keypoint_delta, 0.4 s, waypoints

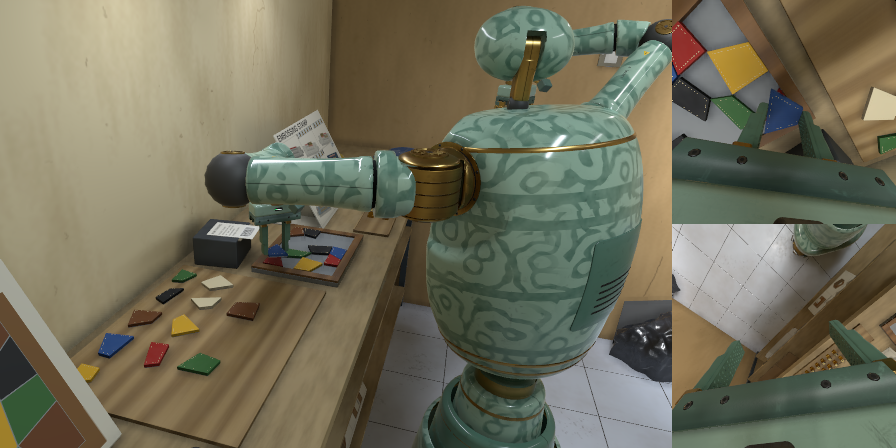R 477 274 1291, 0 100 0, -77 0 -64, 110. L -123 523 1041, 0 100 -1, -88 0 -47, 41. Base. Camera 585, 2 40 92, 100 -4 0

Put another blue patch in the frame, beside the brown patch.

R500500500500500500500500500 L524507609499500535504500470 B500500500
